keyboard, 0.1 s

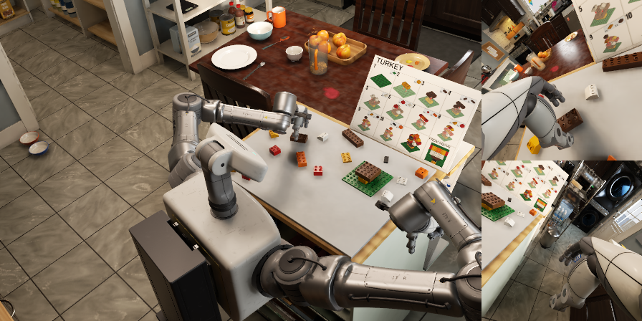R 372 1135 867, 0 100 0, 80 0 60, 74, tips 11 6 134, 25 96 135, 7 96 135, -11 43 71. L 92 1232 1502, 0 100 0, -39 0 -92, 67, tips 12 -9 133, 26 -92 135, 7 -92 135, -11 -43 71. Base. Camera 1291, -8 67 74, 99 11 0

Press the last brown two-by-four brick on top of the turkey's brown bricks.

L> f7 x16 thumb 1 -3 0 index 0 3 0 middle 0 3 0
